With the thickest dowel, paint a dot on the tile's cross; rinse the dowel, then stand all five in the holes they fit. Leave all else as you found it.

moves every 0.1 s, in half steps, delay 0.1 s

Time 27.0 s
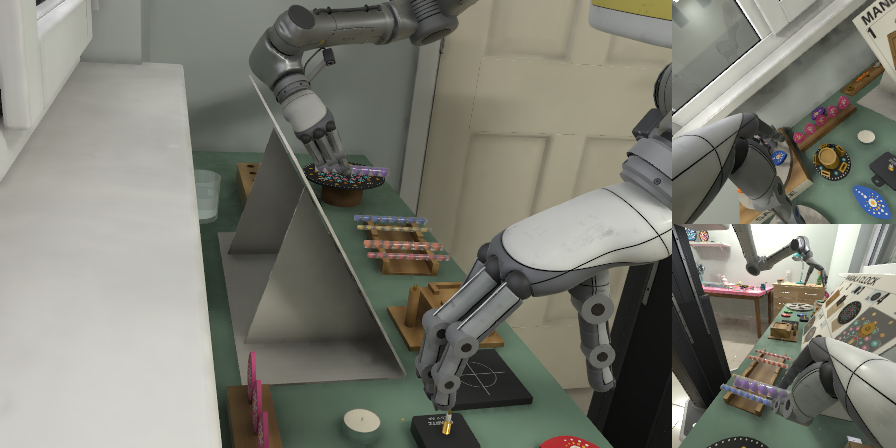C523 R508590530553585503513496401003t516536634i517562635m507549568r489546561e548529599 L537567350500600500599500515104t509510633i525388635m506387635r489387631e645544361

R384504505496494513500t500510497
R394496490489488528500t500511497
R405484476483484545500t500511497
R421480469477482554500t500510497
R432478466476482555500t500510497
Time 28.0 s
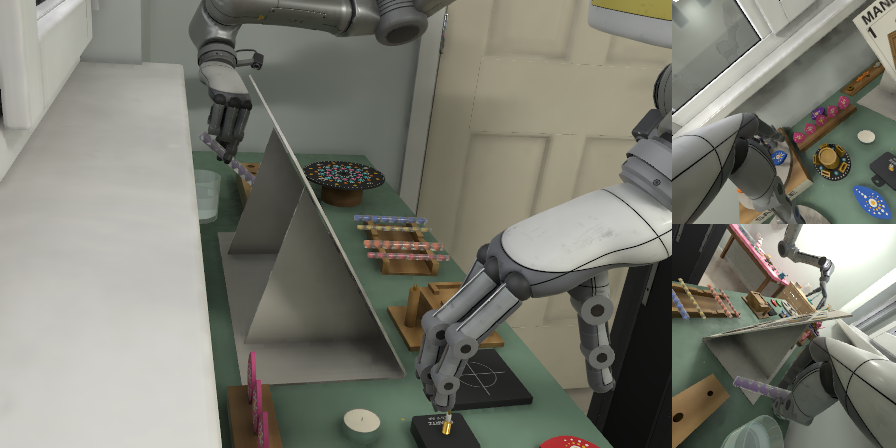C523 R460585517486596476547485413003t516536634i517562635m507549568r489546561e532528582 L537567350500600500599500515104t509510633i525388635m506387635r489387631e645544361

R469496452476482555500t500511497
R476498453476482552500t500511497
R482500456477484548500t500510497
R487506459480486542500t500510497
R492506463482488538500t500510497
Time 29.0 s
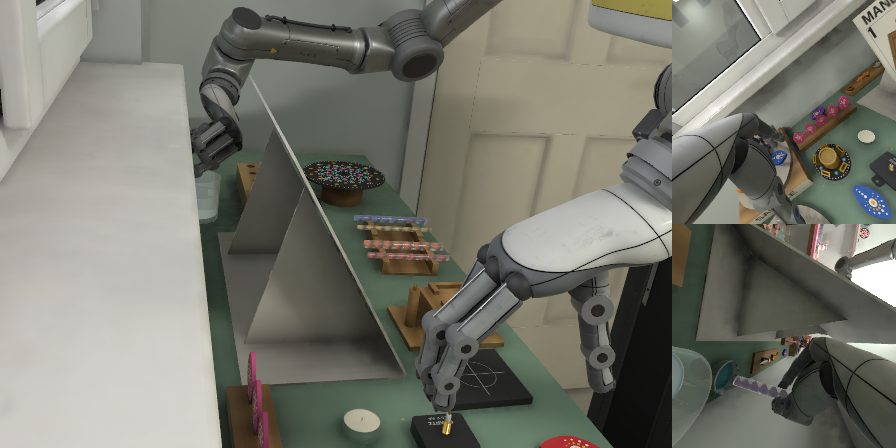C523 R450586493441555440572501431003t516536634i517562635m507549568r489546561e539542571 L537567350500600500599500515104t509510633i525388635m506387635r489387631e645544361

R503500497t500511497
Rt500511497
Rt500510497
R503500500t500510497
R503514500501500501500t500510497
R501528499503500503500t499511497
R501532499t499511497
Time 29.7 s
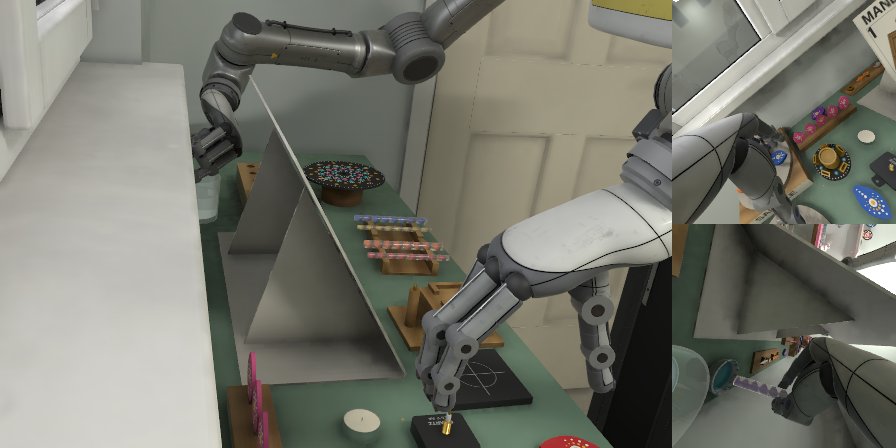C523 R450587492441553440572503431003t516536634i517562635m507549568r489546561e540543569 L537567350500600500599500515104t509510633i525388635m506387635r489387631e645544361

R503530500t499510497
R503522503t499511497
R503514503t499511497
R501506501t499511497
Rt499511497
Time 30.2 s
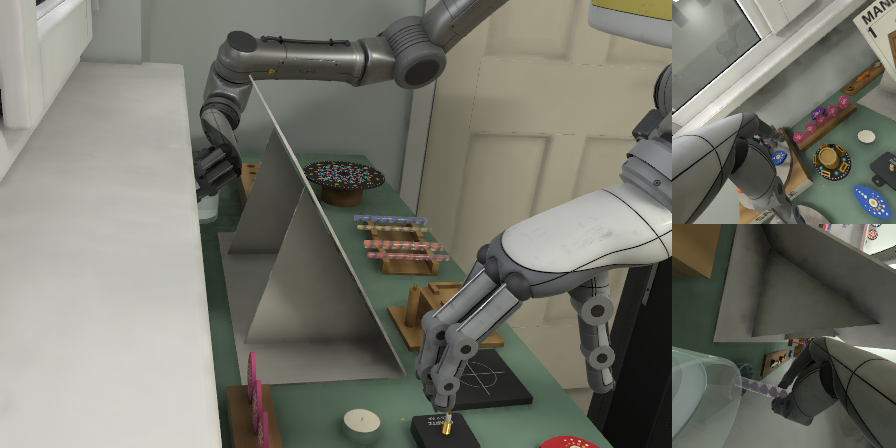C523 R450595492440553440572504431003t516536634i517562635m507549568r489546561e540544566 L537567350500600500599500515104t509510633i525388635m506387635r489387631e645544361

R501488501t499511497
R501476501t499511497
R503464506500496500500t499511497e489484514
R501454513500490500500t499511497
R500450534500484500500t499511497
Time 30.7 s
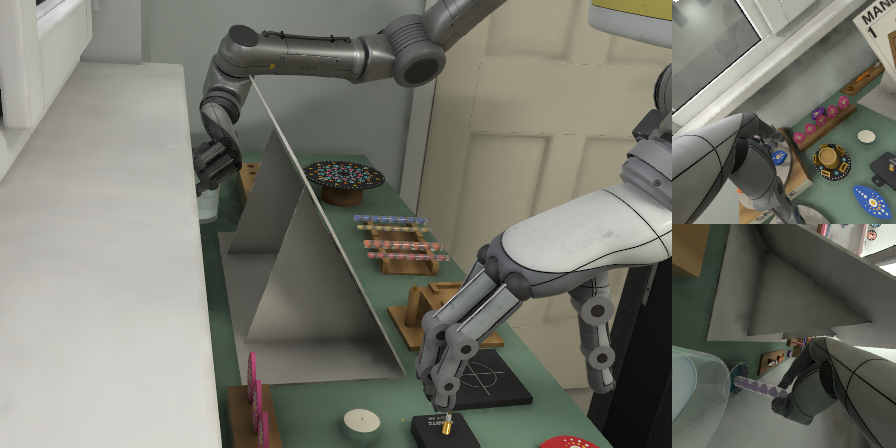C523 R450591492441554440573504432003t516536634i517562635m507549568r489546561e539543568 L537567350500600500599500515104t509510633i525388635m506387635r489387631e645544361

R503450557500480500500t499511497
R513450575499476499500t499511497
R522448585499474499500t499511497
R537442588500474500500t499511497
R552436584500472500500t499511497
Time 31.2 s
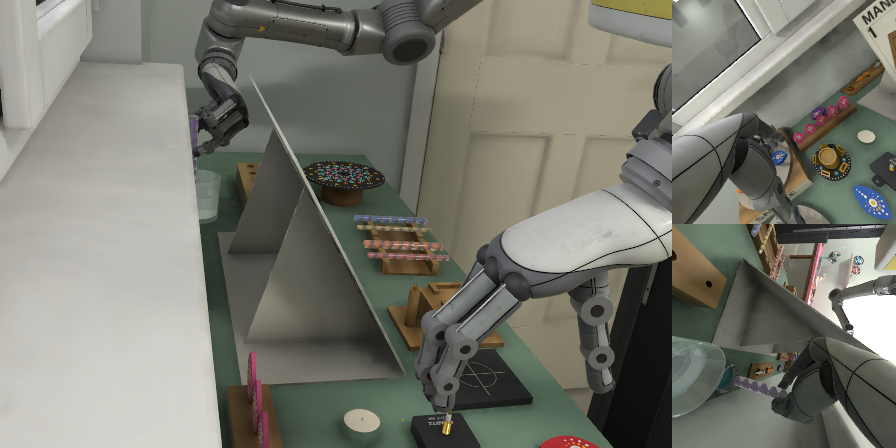C523 R453578507453554430584504446003t516536634i517563635m507549568r489546561e536535578 L537567350500600500599500515104t509510633i525388635m506387635r489387631e645544361

R571432571499470499500t499511497
R586430558499470499500t499511496e528470565
R600436536499468499500t499511496e535476561
R610448512499466499500t499510497e537486548
R615464479499468499500t499510497e534498531
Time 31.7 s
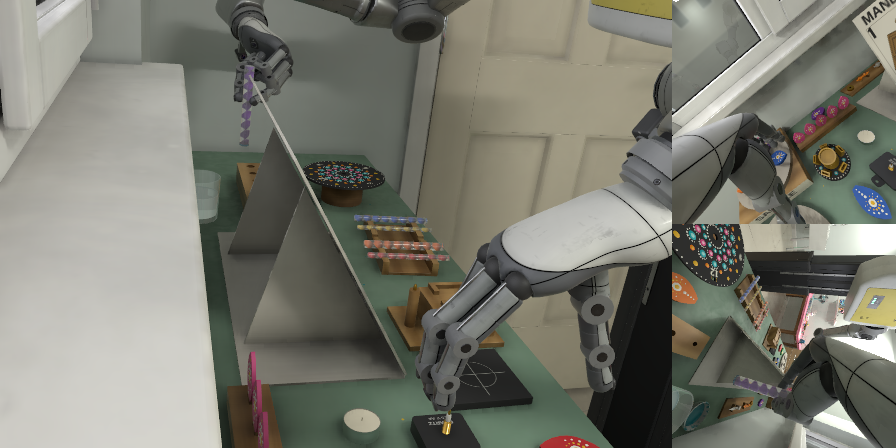C523 R473560524472554420595505470003t516536634i517563635m507549568r489546561e544527596 L537567350500600500599500515104t509510633i525388635m506387635r489387631e645544361

R613480452499470499500t499511497e528508514
R603496431499476499500t499511497
R594510412499482499500t499511497
R582520398t499511497
R571526393t499511497
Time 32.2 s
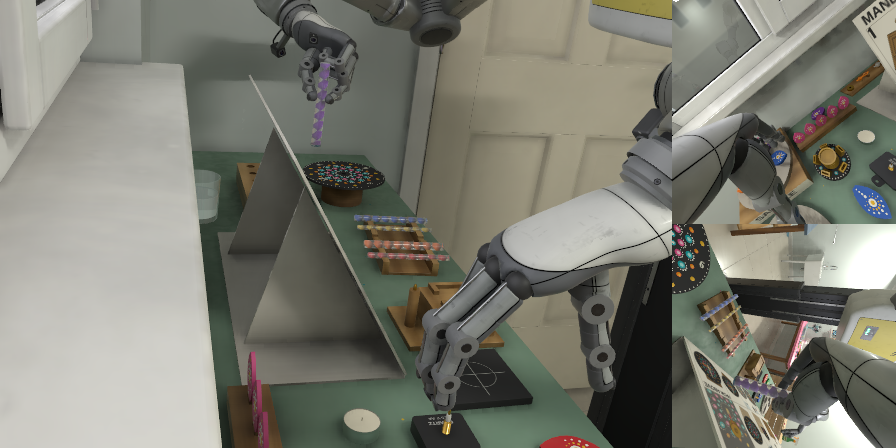C523 R502557510491554416600505492003t516536634i517562635m507549568r489546561e552531600 L537567350500600500599500515104t509510633i525388635m506387635r489387631e645544361

R562528390t498511497
R557530387t498511497
R554530384t498511497
R553528383t498511496
R551526384t498511496
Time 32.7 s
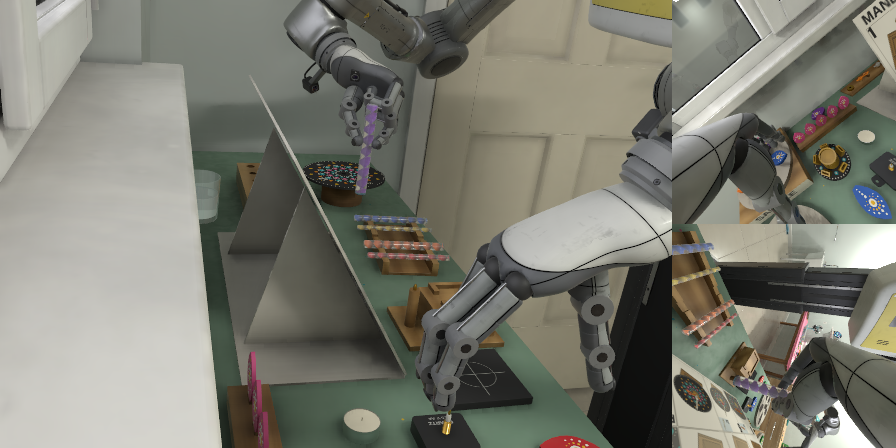C523 R518565480493554416600504494003t516536634i517562635m507549568r489546561e553544585 L537567350500600500599500515104t509510633i525388635m506387635r489387631e645544361

R553526383t498511497
R554524384t498511497
R558524386t498511497
R564526388t498511497
R567528394t498511497
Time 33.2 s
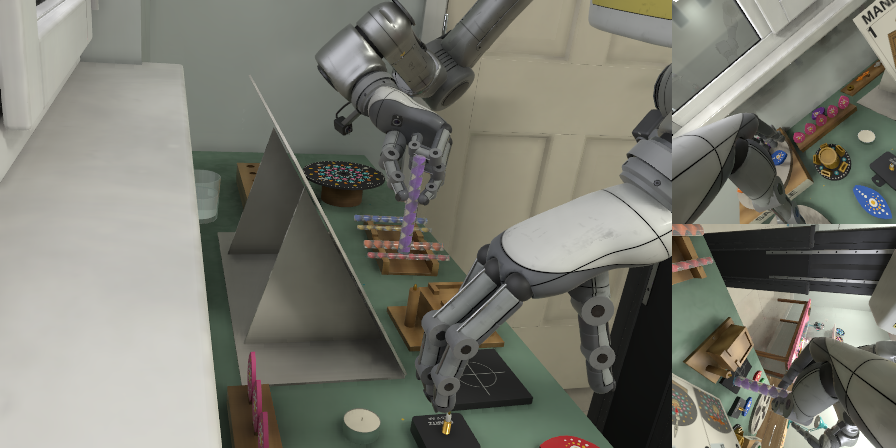C523 R532572448493554416600504494003t516536634i517562635m507549568r489546561e553554563 L537567350500600500599500515104t509510633i525388635m506387635r489387631e645544361

R564530405t498511497
R558534420t498511496e531526432
R548538435t498511496e523518446
R538536448t498511496e497502466
R524534462t498511497e492496477
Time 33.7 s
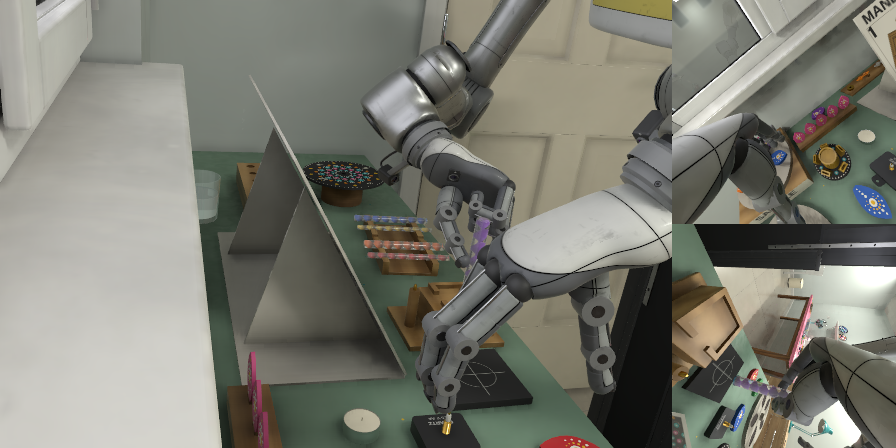C523 R548582424493554416600504494003t516536634i517563635m507549568r489546561e559561545 L537567350500600500599500515104t509510633i525388635m506387635r489387631e645544361

R514530477t498511497
R509518489t498511497
Rt498511497
Rt498511497
Rt498511497
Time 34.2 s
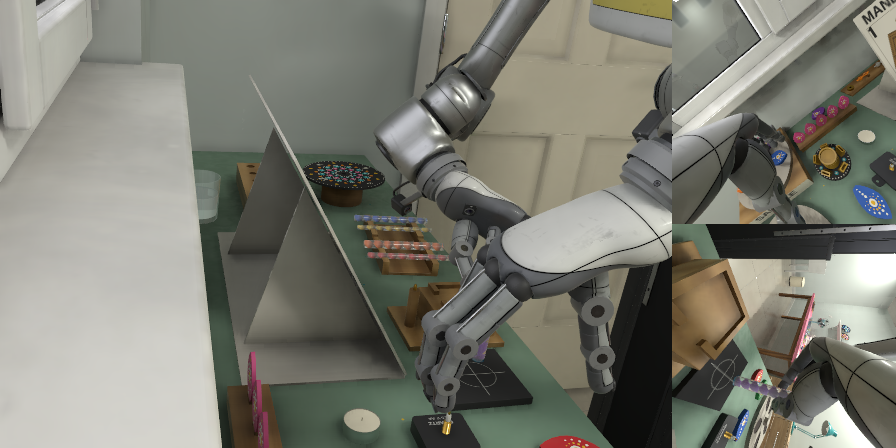C523 R551588417492554416600504494003t516536634i517562635m507549568r489546561e558560541 L537567350500600500599500515104t509510633i525388635m506387635r489387631e645544361

Rt498511497
Rt498511496
R501502504499500499500t498511496
R501512507t498511497
R501520507499500499500t497511497
R501520504t497511497
R503518503t497511497
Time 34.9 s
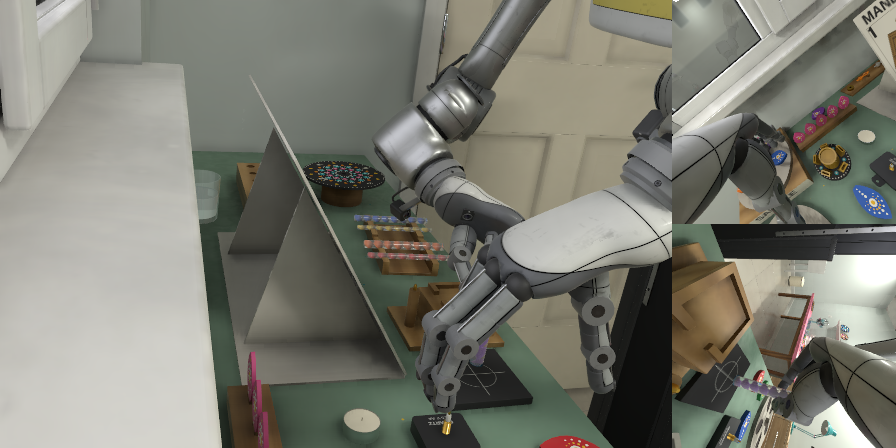C523 R551590418493553416600503493003t516536634i517562635m507549568r489546561e559561542 L537567350500600500599500515104t509510633i525388635m506387635r489387631e645544361

R503512503t497511497
R501508501t497511496
R501504501t497511496
R501502501t497511496
Rt497511497
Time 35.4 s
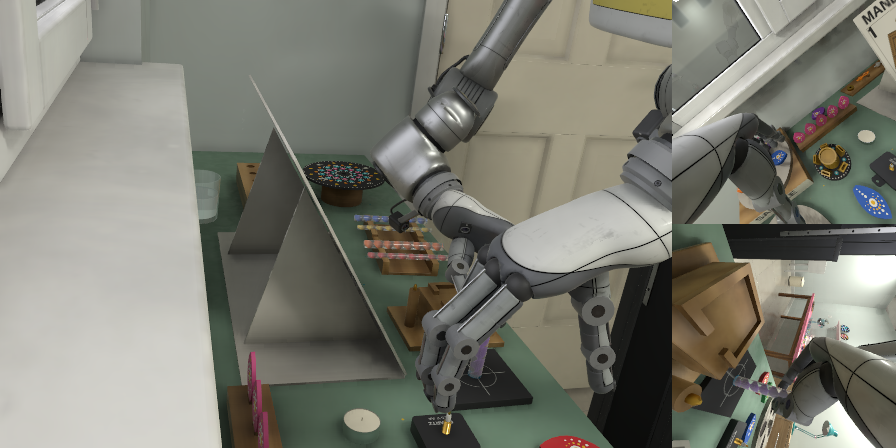C523 R552594418493553416600503494003t516536634i517562635m507549568r489546561e560561541 L537567350500600500599500515104t509510633i525388635m506387635r489387631e645544361

Rt497511497
Rt497511497
Rt497511497i502491497
R501498501t497511497
R501494501t497511496
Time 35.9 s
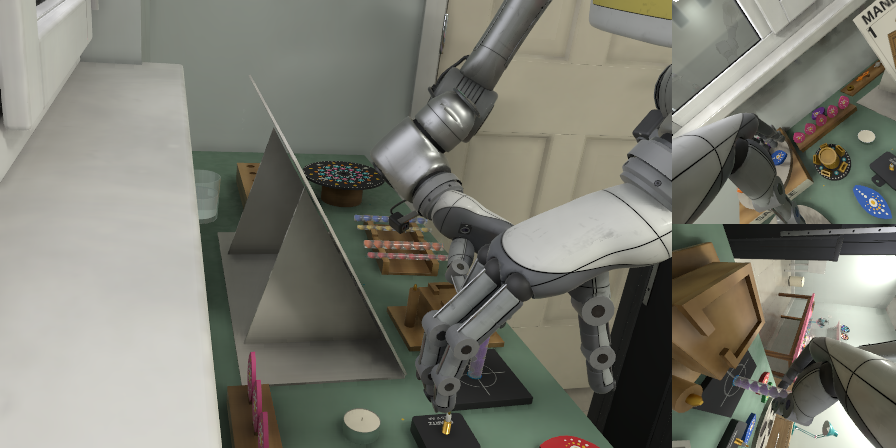C523 R551594418493553416600503494003t516536634i517562635m507549568r489546561e560561541 L537567350500600500599500515104t509510633i525388635m506387635r489387631e645544361

R501486501t497511496
R501476501t497511497
R501470504t497511497
R503468503t497511497
R501474501t497511497
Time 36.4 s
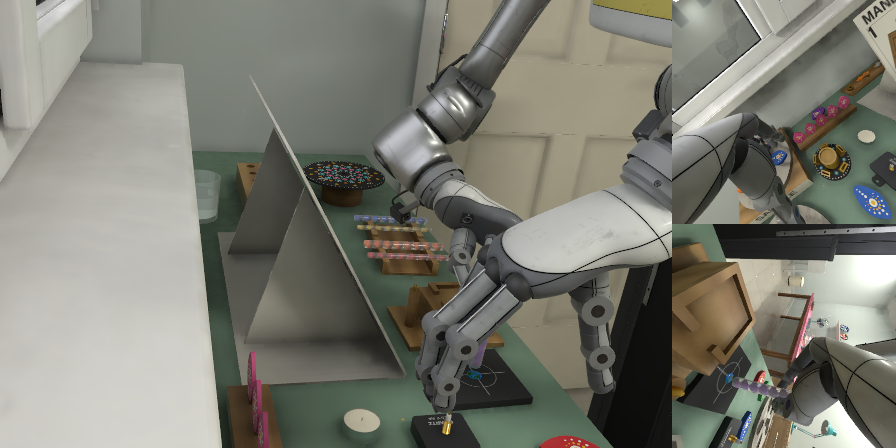C523 R551590418493553416600503493003t516536634i518563635m507549568r489546561e559560542 L537567350500600500599500515104t509510633i525388635m506387635r489387631e645544361

Rt497511497
Rt497511497
Rt497511496
Rt497511496
R499488507t497511497
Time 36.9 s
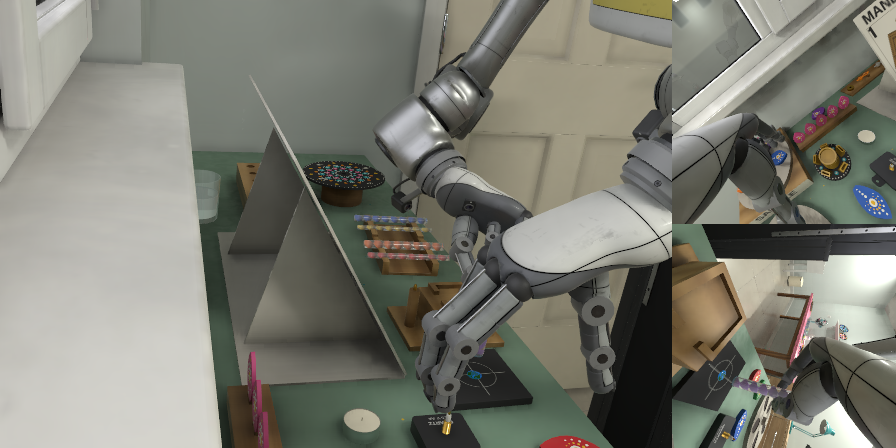C523 R551587418493553416600503494003t516536634i518563635m507549568r489546561e558560542 L537567350500600500599500515104t509510633i525388635m506387635r489387631e645544361

R494468517t497511497
R483454534t497511497
R470450558t497511496e480486542
R457452579t497511496e480482559
R453454595499498499500t497511497e477476573
